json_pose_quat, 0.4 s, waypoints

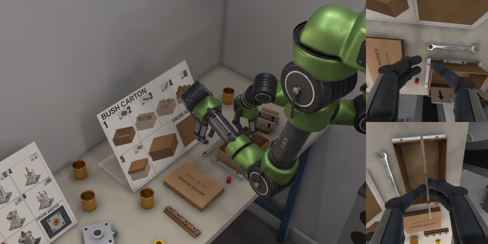R 391 -20 115, -12 0 -99, -99 -2 12, 0, tips 0 -7 145, 12 7 146, -12 7 146. L 480 79 113, 0 0 -100, 1 -100 0, 20, tips 0 19 146, 12 -18 147, -12 -18 147. Base. Camera -241 997 1249, 50 -54 -68, -73 -69 2
{"right": {"position": [0.391, -0.020, 0.115], "rotation": [0.040, 0.712, -0.700, -0.042], "gripper": 0.000, "thumb": [0.000, -0.007, 0.145], "index": [0.012, 0.007, 0.146], "middle": [-0.012, 0.007, 0.146]}, "left": {"position": [0.480, 0.079, 0.113], "rotation": [0.000, 1.000, 0.003, 0.000], "gripper": 0.020, "thumb": [0.000, 0.019, 0.146], "index": [0.012, -0.018, 0.147], "middle": [-0.012, -0.018, 0.147]}, "base": [0.000, 0.000, 0.000]}

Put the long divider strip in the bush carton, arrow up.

{"right": {"position": [0.391, -0.021, 0.094], "rotation": [0.046, 0.709, -0.702, -0.045], "gripper": 0.001, "thumb": [0.000, 0.007, 0.137], "index": [0.012, -0.004, 0.141], "middle": [-0.012, -0.004, 0.141]}, "left": {"thumb": [0.000, 0.019, 0.145]}}
